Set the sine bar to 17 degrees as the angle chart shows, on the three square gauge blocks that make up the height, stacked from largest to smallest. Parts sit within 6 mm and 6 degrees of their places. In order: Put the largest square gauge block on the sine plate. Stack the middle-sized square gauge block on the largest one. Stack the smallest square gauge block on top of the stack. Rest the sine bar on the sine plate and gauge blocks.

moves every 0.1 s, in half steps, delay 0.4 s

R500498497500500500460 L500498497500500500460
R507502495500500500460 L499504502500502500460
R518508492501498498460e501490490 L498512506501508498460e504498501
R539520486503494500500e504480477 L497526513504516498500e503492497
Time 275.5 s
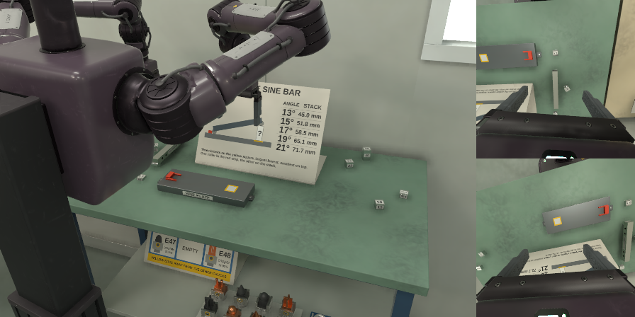C530 R496625522500600500413500549110e529546456 L423624561500600500413500549110e352545544

R560528481504492498460e509482465 L496540520505522497460e504494498
R576536474504492498470e517496459 L495552527505528497470e500508503
R588542473505490497500e524512457 L494560534507534495500e498522509
R593546473505488497500e526524456 L492564536507536492500e494528510
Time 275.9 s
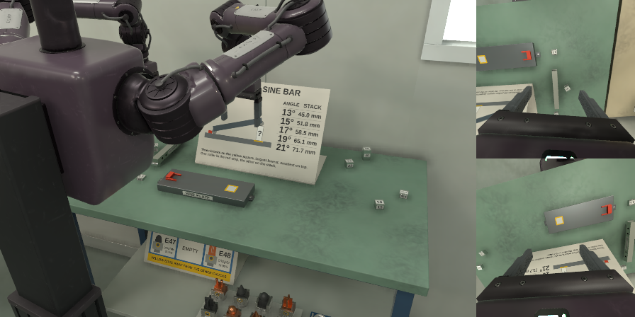C530 R501628521500600501412500547080e529544453 L422627563501600501416500555080e351544544

R593546473505488497500e524528457 L492564536507536492500e495528509
R592544472505490497500e521526458 L492564536507536492500
R592544472507490498500e522538460 L492564536505536494500e498542511
R593546470507488498500e520544465 L492564536504536493500e498548511
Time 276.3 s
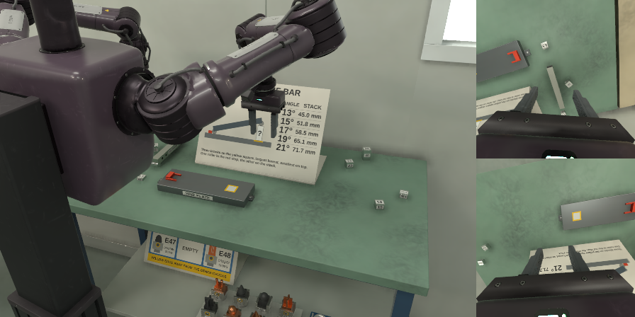C530 R519637515502600504408500540050e534546443 L421640570505600504432500573062e350548545

R593546473505488497500e516546469 L492566536505536491500e499544510
R593544473505490497500e513544477 L492562533505534491500e502538507
R592544472505490497500e510540480 L492558530504532493500e505538507
R589544472505488497500 L494546524502528494500e505538507
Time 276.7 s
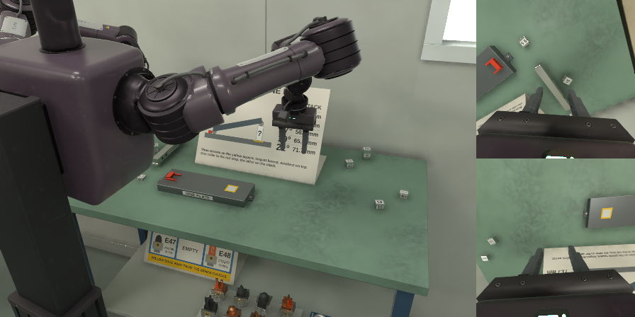C530 R538646510502600508406499533050e538551435 L420653578510599506452500588050e349554547

R590544473507488498500 L495534517501520496500
R592544472507490498500e503532503 L495522512501514496500
R590544473507490498500e501534514 L496514507503510497500
R588542473505490497500e500536521 L496510505501506498500
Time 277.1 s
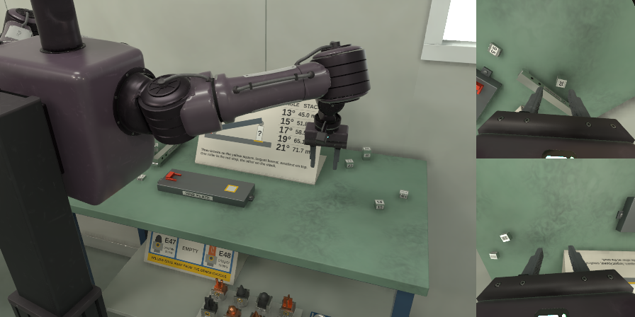C530 R561658504503599513403500524050e542562427 L419668586518598504478500598050e349564548

R582538476505490497500e500538527 L497506503
R565534480504492498500
R549524484503494500500 L498502499
R532512491503496500500
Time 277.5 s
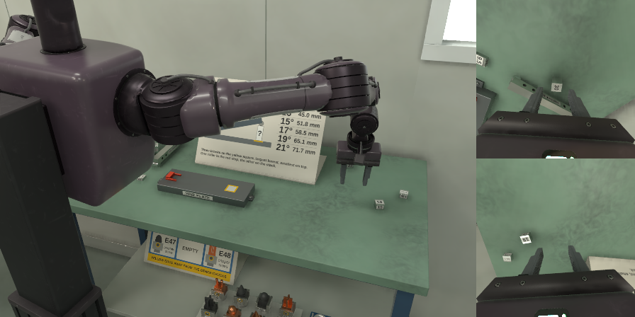C530 R582668498503598517401500516050e542569427 L418672588520598503487500599050e349567549

R521508492501498498500
R511504494501498498500
R505502494501498498500
R503502497
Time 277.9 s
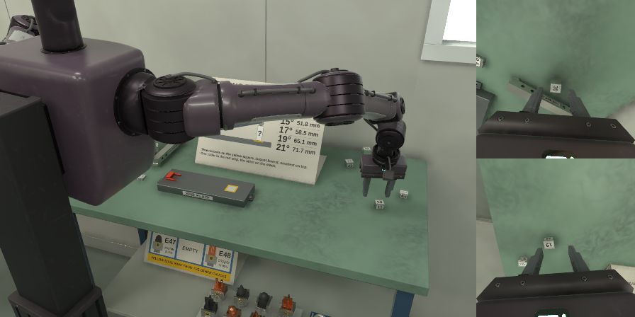C530 R594674495501598520401499511050e542574433 L418673589520598503487500599050e350567549

hold
hold
L496498499500502500500
hold
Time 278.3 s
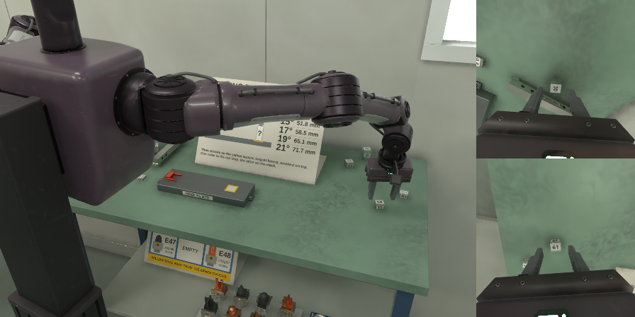C530 R596675494502598521400500509050e542575434 L418673588520598503487500599050e350567549

R497496497 L498498499
R495494496
R494494498
hold
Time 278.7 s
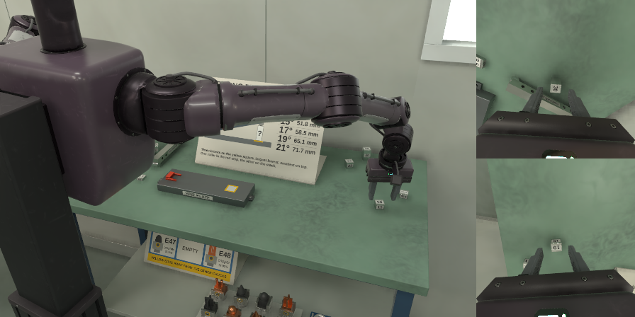C530 R596675494502598521400500509050e541575434 L418672589520598503487500599050e350567549

hold
L498508499
L500518500500498497500
L503528500
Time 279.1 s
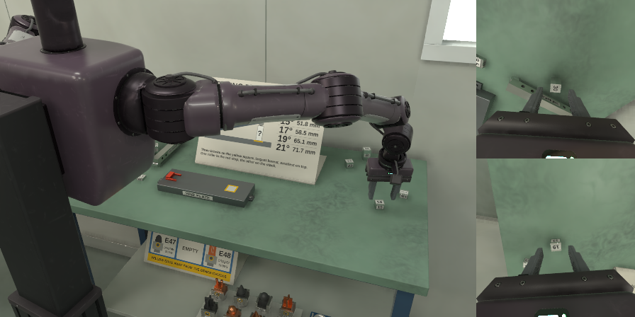C530 R596675494502598521400500509050e542575433 L418672589520598503487500599050e350567549

L503536500500500500460
L503530500500500500460
L501520498500500500460
L501510498
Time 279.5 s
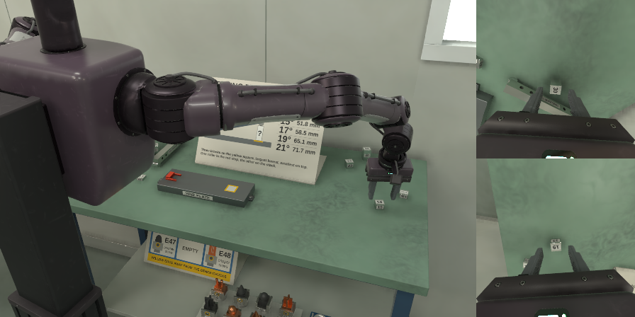C530 R596675494502598521400500509050e542575433 L419676589521598503486500599050e351569549

hold
L497498500500500500464
hold
hold
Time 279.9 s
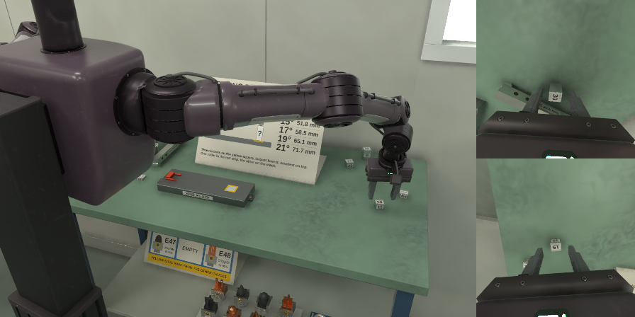C530 R596675494502598521400500509050e542575433 L420682589521598503487500599036e353572550

L497498497
hold
hold
hold
L498498499
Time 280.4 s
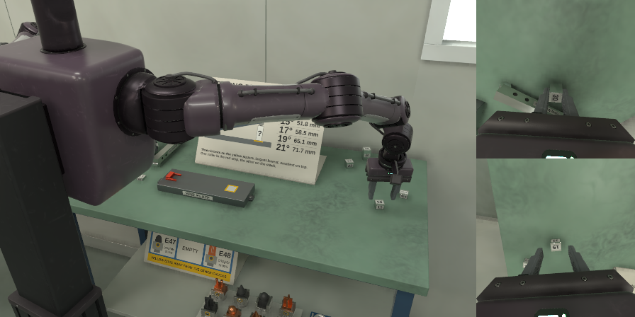C530 R596675494502598521400500509050e542575433 L420682589521598503487500599023e353572550

hold
L497496497
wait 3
R495486496 L497484500
R497472495 L498468499
R498454493 L504448490
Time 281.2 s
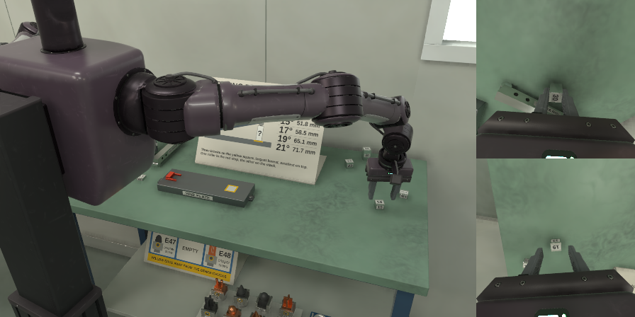C530 R596675494502598521400500509050e542575433 L420681589521598502487500599023e353572550

R498440490 L513436477500504500500e494468498
R499436489 L537442458500508500500e507470501
R498440490 L558460437500512500500e527482505
R498452493 L570480426500514500500e543490509
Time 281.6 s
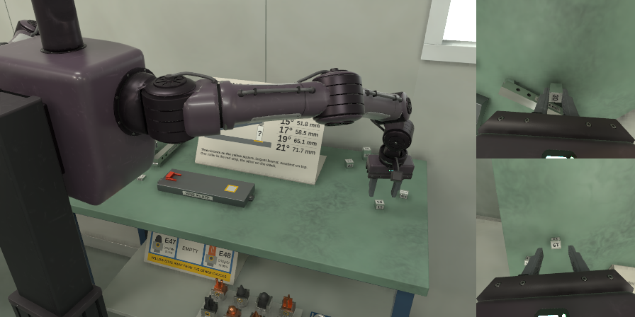C530 R596670493502598521400500509050e542572431 L420675588521598503487500599023e351569549

R500464494 L572492425500516500500
R498474496 L570496423498516499500
R497480497 L569496422498516499500
R494486498 L570496423500514500500e568500504
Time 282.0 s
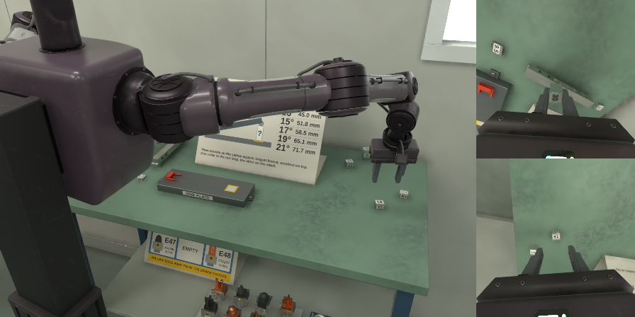C530 R596657491502598521400500509050e542566427 L432666576521598501495500600023e355564550

R494490498 L572496422500514500500e570498503
R497492497e499506510 L570496423501516498500e569502500
L570496423501516498500e573504495
L570496423498514499500e577504491
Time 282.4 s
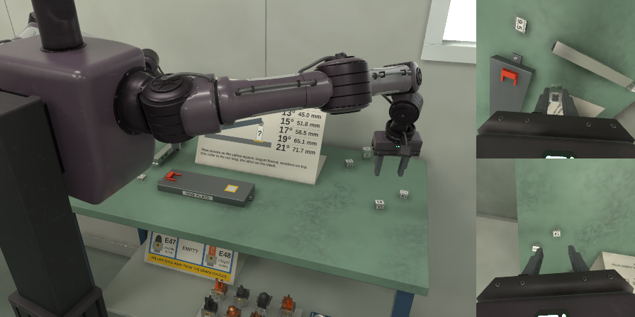C530 R596653491502598521400500509050e542565426 L448666559521598498507500600023e367564551

L570496423498514499500
L570496423500516500500
L567496423500516500500
L563496428501514498500
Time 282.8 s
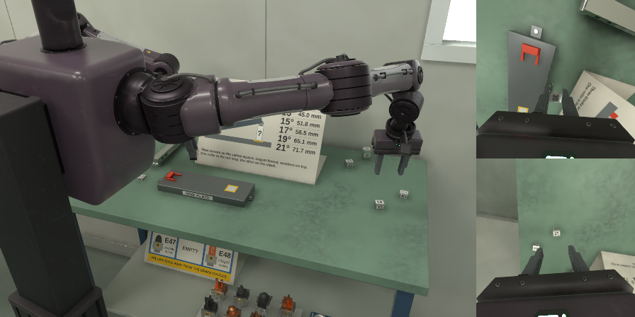C530 R597652491502598521400500509050e542566425 L462665544521598497517500599023e378565551

L556496437501512498500e570504469
L542496452500508500500
L530496465498506499500
L518496476500506497500
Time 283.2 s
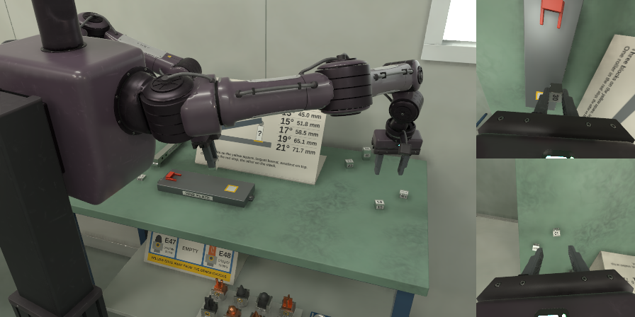C530 R597653491502598521400500509050e542565425 L480665526520598494530500595023e399567545

L510498485
L506498490500502500500
L504498493
L501496496
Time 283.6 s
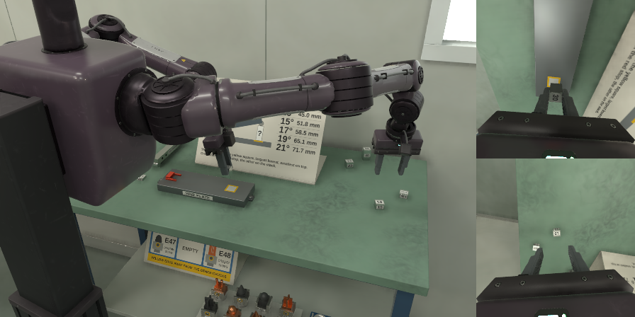C530 R597652491502598521400500509050e542566425 L488665517520598493535500594023e408567541

hold
hold
L496498499
hold
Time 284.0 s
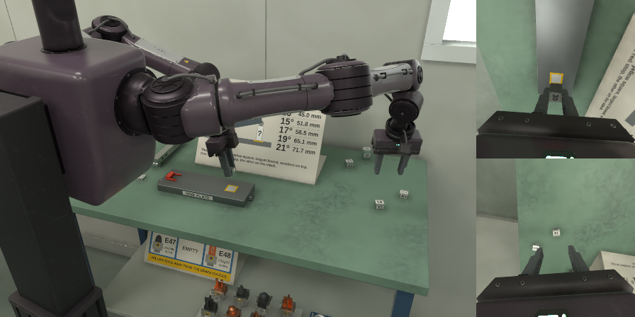C530 R597652491502598521400500509050e542566425 L490665516520598492536500593023e409567540

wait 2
L497508500
L497520500
L497530500
L498536499
L498530499500500500500
